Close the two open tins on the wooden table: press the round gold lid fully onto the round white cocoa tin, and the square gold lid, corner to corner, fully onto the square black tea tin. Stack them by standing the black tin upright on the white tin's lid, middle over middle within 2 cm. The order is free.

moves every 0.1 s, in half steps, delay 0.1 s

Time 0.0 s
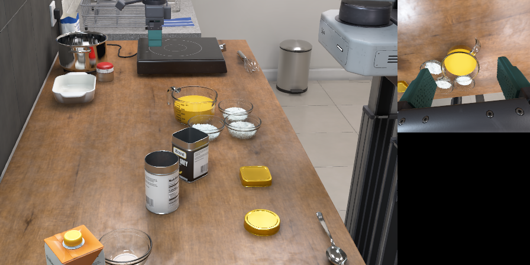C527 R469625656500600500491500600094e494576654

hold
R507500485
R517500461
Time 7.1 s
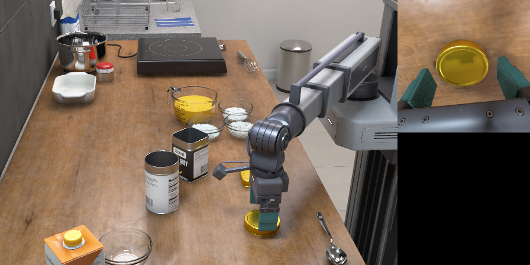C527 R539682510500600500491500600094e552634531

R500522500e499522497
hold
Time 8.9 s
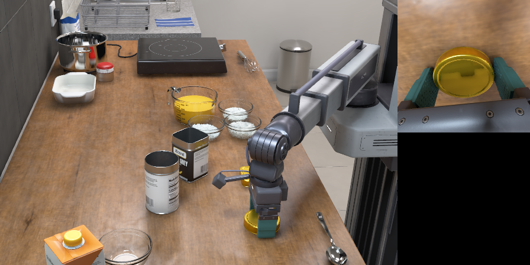C527 R539685509500600500491500600084e552635531

R500448500e499454497
R500438500e499450497
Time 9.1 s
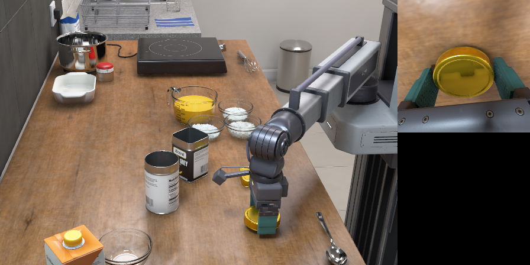C527 R539680509500600500491500600084e552630531

R500438500e499452497
R500438500e498452499
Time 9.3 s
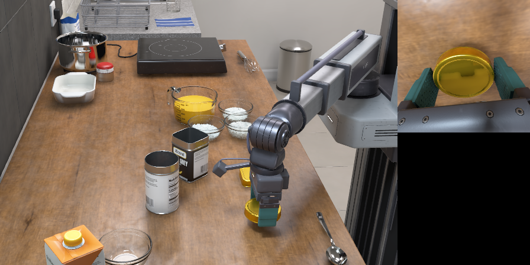C527 R539675509500600500491500600084e552625531

R500438500e498452499
R500440500e498452499
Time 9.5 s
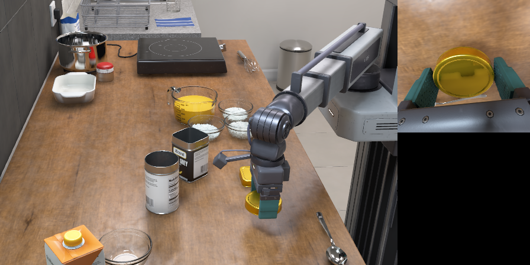C527 R539670509500600500491500600084e552620531

R500440500e498452499
R500438500e499452497
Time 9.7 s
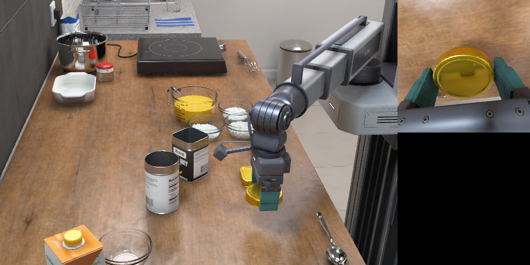C527 R539665509500600500491500600084e552615531

R500438500e499452497
R500438500e499452497
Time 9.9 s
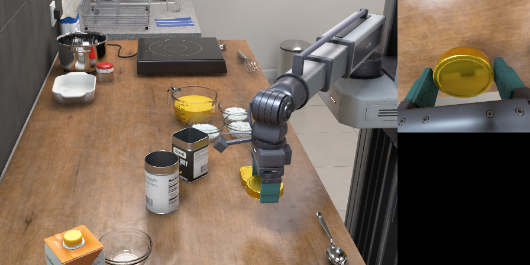C527 R539660509500600500491500600084e552610531

R500444500e498452499
R500454500e498454499
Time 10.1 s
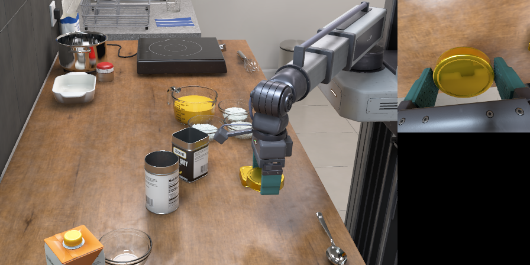C527 R539655509500600500491500600084e552605531

R500470500e498470499
hold
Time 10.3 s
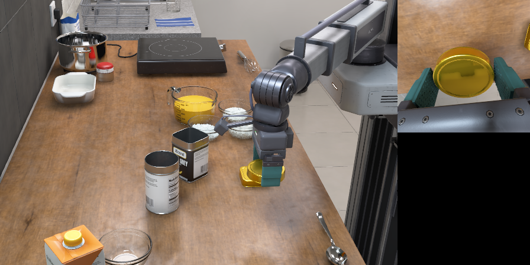C527 R539651510500600500491500600084e552601531

hold
hold
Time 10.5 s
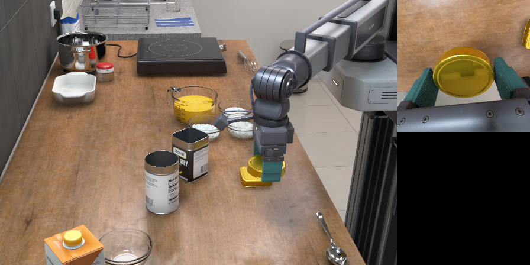C527 R539650510500600500491500600084e552601531

R492500502
R454500507500500504500
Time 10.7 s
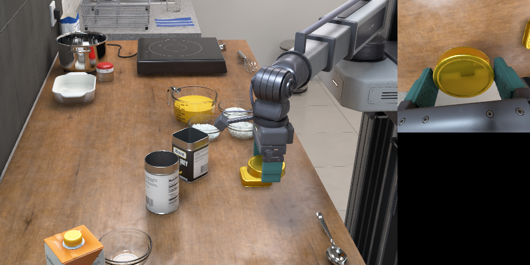C527 R539650509500600500491500600084e551601531

R389500520497500512500
R322498540495502520490
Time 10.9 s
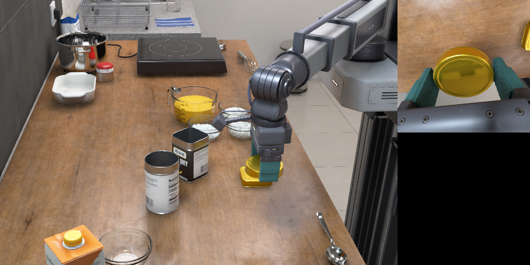C527 R533650510498600499491500600083e545601532

R284496564496502526490
R284494578500500526490
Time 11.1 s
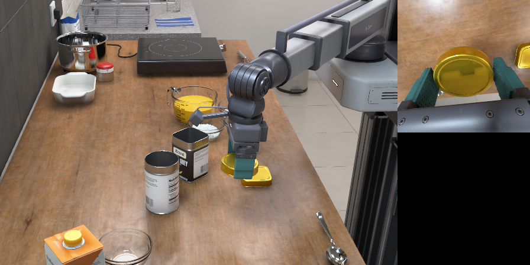C527 R514650515491600497491502600083e530601537

R320494577502500523500
R386496554502500515500
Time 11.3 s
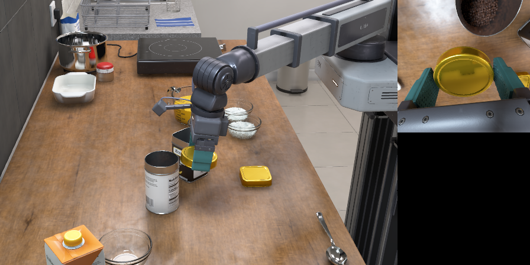C527 R493650523483598498491501600083e516601543

R451498526
R489498507
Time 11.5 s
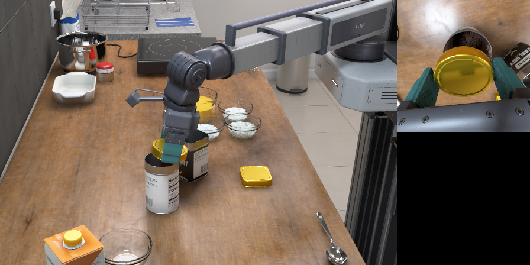C527 R483649527479598498491500600083e512602545

hold
hold
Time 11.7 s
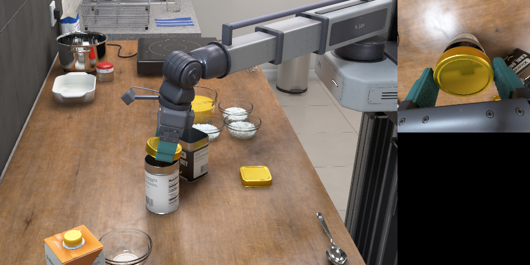C527 R483649528478598498491500600083e512602545

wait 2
R500502500
R500510500e502510501
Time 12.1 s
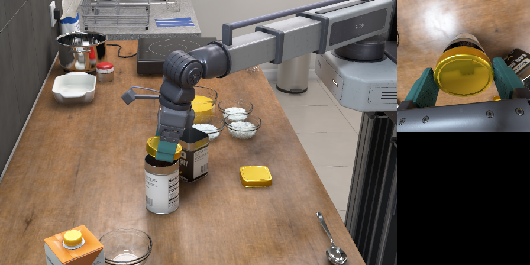C527 R483649528478598498491500600083e512602545

R500522500e502522501
R500526500e502526501
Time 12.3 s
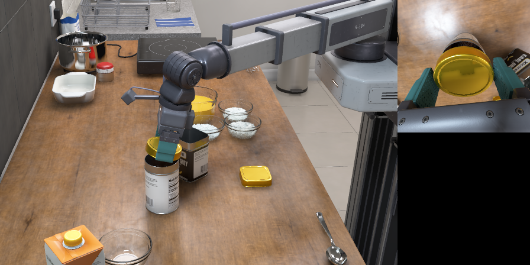C527 R483650528478598498491500600083e512603545

R500518500e502518501
hold
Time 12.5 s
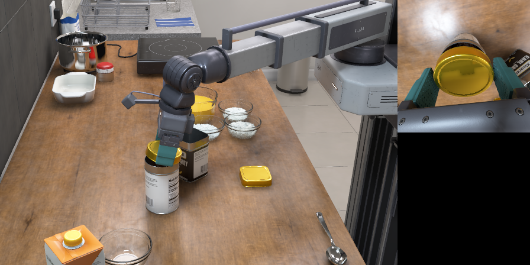C527 R483653528478598498491500600083e512606545

hold
R496500500499500497500
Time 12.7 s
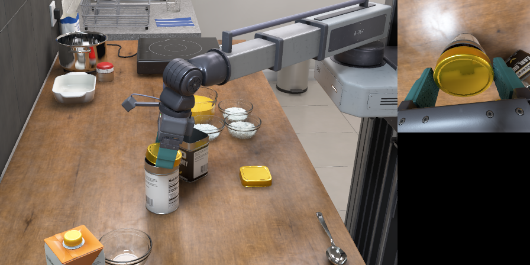C527 R483653528478598498491500600083e512606545

R492502497501500491500
R492506497501500484500
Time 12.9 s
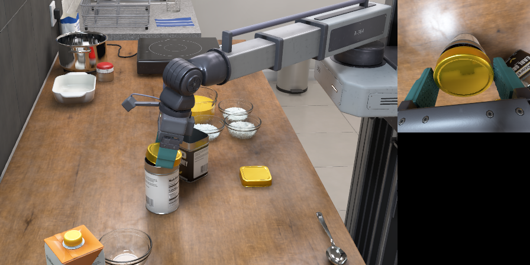C527 R482653528479598498491500600083e510606545

R496506500501500479500
R497504501502500478500
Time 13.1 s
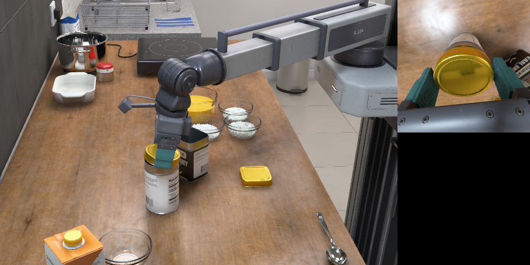C527 R482654527485599499491500600083e507606544

R496504500503500476500
R496502500503500480500
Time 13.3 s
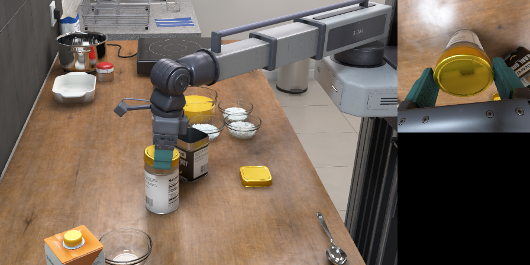C527 R482654527493600499491500600083e503606544

R497500501501500487500
R502500501500500493500
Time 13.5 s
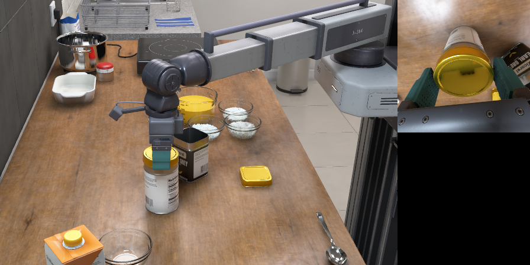C527 R481654527500600500491500600083e500606543

R503500499
hold
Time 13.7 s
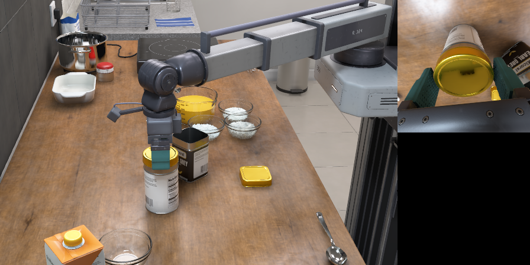C527 R481654527502600500491500600083e500606543

hold
R500504500
R500516500e502516501
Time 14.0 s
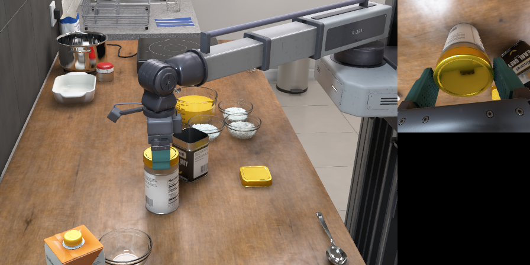C527 R481654527502600500491500600083e500606543

R500528500e500528500
R500530500e500530500
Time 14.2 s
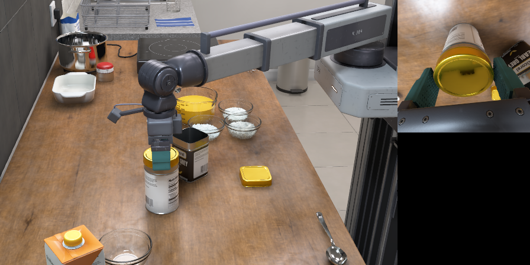C527 R481656527502600500491500600083e500608543

R500520500e500520500
hold
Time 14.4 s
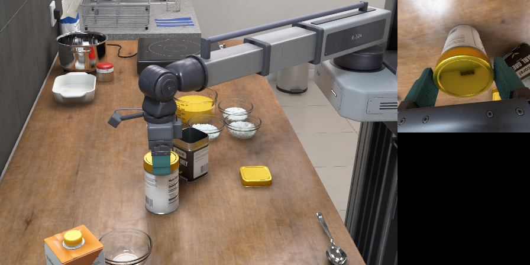C527 R482658527501600500491500600084e500610543

hold
R497504498
